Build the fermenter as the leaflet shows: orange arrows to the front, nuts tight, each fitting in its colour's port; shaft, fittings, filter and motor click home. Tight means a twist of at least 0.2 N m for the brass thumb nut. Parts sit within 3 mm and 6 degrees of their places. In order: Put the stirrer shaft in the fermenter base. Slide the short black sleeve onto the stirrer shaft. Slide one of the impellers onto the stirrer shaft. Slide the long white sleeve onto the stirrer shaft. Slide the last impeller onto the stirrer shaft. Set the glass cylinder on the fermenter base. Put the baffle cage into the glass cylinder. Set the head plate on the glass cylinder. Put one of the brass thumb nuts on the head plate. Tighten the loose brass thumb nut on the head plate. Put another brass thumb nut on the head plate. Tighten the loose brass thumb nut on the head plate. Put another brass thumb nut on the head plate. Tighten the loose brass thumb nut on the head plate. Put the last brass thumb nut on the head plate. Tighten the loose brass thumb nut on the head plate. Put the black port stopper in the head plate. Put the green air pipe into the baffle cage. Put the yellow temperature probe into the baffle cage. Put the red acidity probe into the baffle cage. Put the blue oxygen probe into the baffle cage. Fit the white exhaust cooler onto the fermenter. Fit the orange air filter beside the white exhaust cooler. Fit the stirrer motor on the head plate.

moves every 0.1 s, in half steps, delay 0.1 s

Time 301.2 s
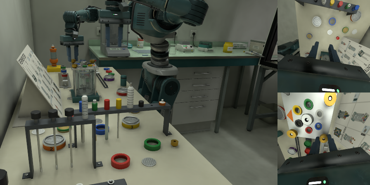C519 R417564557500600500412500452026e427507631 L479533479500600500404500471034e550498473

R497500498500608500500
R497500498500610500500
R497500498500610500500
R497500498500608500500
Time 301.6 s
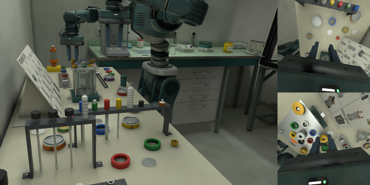C519 R417564557500600500404500529026e427508631 L479533479500600500404500471034e550498473

R497500498500608500500
R497500498500608500500
R497500498502608501500
R496500500502608501500
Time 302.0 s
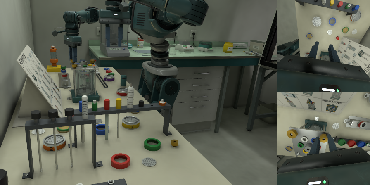C519 R417564557500600500452500588026e427509631 L479533479500600500404500471034e550498473

R496500500500610500500
R496500500502610501500
R496500500502608501500
R496500500502608501500
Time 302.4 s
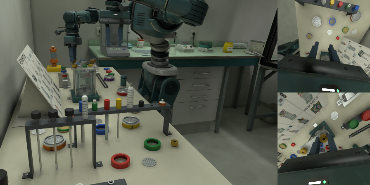C519 R417564557501600500529500596026e427510631 L479533479500600500404500471034e550498473

R496500500502608501500
R496500500502608501500
R496500500503610499500
R497500501503586499500e504514498
